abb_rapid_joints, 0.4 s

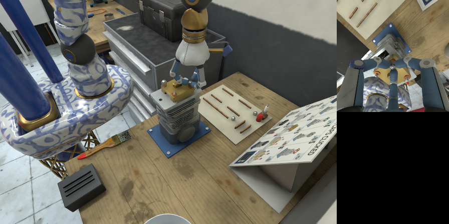R joints 51 13 -5 107 2 61 102, 293 -334 257, 0 1 -100, -94 -35 -1, 14, tips 0 -15 132, 14 6 132, -11 9 132. Torso joints 578. Base. Camera -11 -678 622, 36 58 -73, 82 -57 -4
MoveAbsJ [50.7,13.1,-5.5,106.9,2.0,60.8,102.3], vmax, fine, tool0;
g_MoveTo 13.9;
Set_thumb [0.0,-15.2,132.1];
Set_index [13.9,5.7,132.3];
Set_middle [-11.4,9.1,132.5];
Set_torso [577.8];
Set_base [0.0,0.0,0.0];

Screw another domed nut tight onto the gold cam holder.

g_MoveTo 19.6;
Set_thumb [0.0,-17.5,132.0];
Set_index [16.3,7.3,132.1];
Set_middle [-15.2,10.3,132.4];
Set_base [0.1,0.0,0.0];
